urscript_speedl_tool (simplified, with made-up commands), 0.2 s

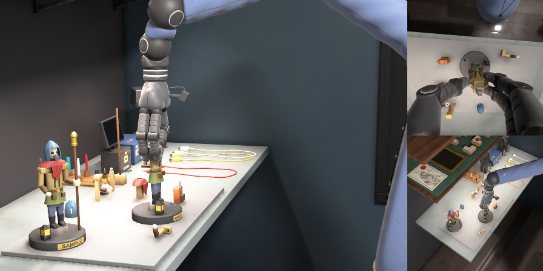R -126 368 1609, -2 100 -4, -26 -5 -96, 26, tips 0 -24 175, 15 26 177, -15 25 178. Base. Camera 548, 0 20 98, 100 2 0

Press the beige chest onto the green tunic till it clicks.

speedl(in_tool([0.002, -0.003, 0.029, 0.00, 0.00, 0.00]), a=5)
rq_move(236)
set_thumb([0.000, 0.000, 0.000])
set_index([0.000, 0.000, 0.000])
set_middle([0.000, 0.000, 0.000])
set_base([0.000, 0.000, 0.00])
